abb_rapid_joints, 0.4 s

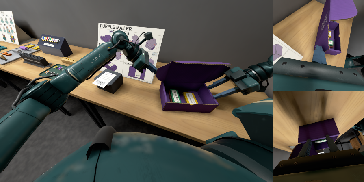R joints 79 115 -85 106 134 -78 -86, 279 -453 81, 22 61 -76, -94 34 0, 49. L joints 76 -3 -64 71 -80 70 -42, 424 -216 141, -25 -74 -62, -94 33 -1, 0. Torso joints 322. Base. Head -16 48. Camera 104 -20 399, 65 -19 -74, -28 -96 0
T_ROB_R: MoveAbsJ [79.1,114.5,-85.5,106.2,133.7,-77.7,-85.6], vmax, fine, tool0;
T_ROB_R: g_MoveTo 49.5;
T_ROB_L: MoveAbsJ [75.5,-3.3,-64.4,71.2,-79.7,69.8,-42.5], vmax, fine, tool0;
T_ROB_L: g_MoveTo 0.0;
Set_torso [322.5];
Set_base [0.0,0.0,0.0];
Set_head [-16.4,47.6];

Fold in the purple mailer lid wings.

T_ROB_R: MoveAbsJ [78.5,114.0,-86.9,106.6,132.3,-76.1,-85.7], vmax, fine, tool0;
T_ROB_R: g_MoveTo 49.9;
T_ROB_L: MoveAbsJ [64.7,0.6,-64.5,86.7,-85.5,52.9,-34.0], vmax, fine, tool0;
T_ROB_L: g_MoveTo 0.8;
Set_torso [321.4];
Set_base [-0.2,-0.2,0.0];
